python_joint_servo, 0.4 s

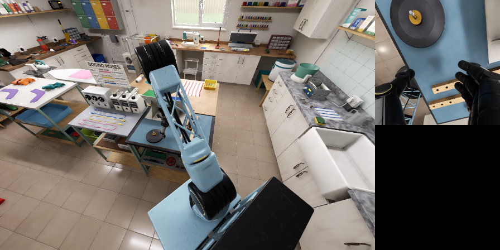R joints 4 42 -12 112 17 27 44, 659 -145 117, 2 -1 -100, 31 -95 2, 99, tips 0 -68 176, 30 57 178, 0 55 178, -30 57 178. Torso joints 656. Base. Camera 3 154 947, 54 -41 -73, -61 -79 0
arm.servo_j([0.067, 0.728, -0.210, 1.951, 0.297, 0.468, 0.763])
arm.gripper.move(0.099)
arm.move_thumb(0.000, -0.068, 0.176)
arm.move_index(0.030, 0.057, 0.178)
arm.move_middle(0.000, 0.055, 0.178)
arm.move_ring(-0.030, 0.057, 0.178)
torso.move(0.656)
base.move(0.000, 0.000, 0.000)

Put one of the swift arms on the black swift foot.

arm.servo_j([0.097, 0.744, -0.331, 1.979, 0.480, 0.484, 1.112])
arm.gripper.move(0.068)
arm.move_thumb(0.000, -0.053, 0.177)
arm.move_index(0.030, 0.039, 0.178)
arm.move_middle(0.000, 0.036, 0.178)
arm.move_ring(-0.030, 0.038, 0.178)
